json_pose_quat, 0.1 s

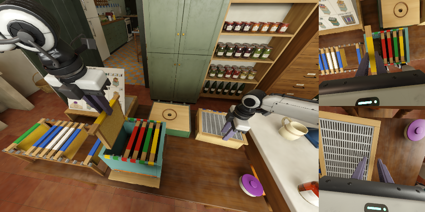R 463 -360 133, 1 0 -100, -97 26 -1, 38. L 417 195 374, 21 -3 -98, -15 -99 0, 20. Base. Camera 152 0 653, 72 0 -70, 0 -100 0
{"right": {"position": [0.463, -0.360, 0.133], "rotation": [0.001, -0.609, 0.794, -0.003], "gripper": 0.038}, "left": {"position": [0.417, 0.195, 0.374], "rotation": [0.008, 0.992, -0.073, 0.104], "gripper": 0.020}, "base": [0.000, 0.000, 0.000]}

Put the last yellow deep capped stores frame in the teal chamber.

{"left": {"position": [0.417, 0.195, 0.370], "rotation": [0.008, 0.992, -0.073, 0.105], "gripper": 0.000}}
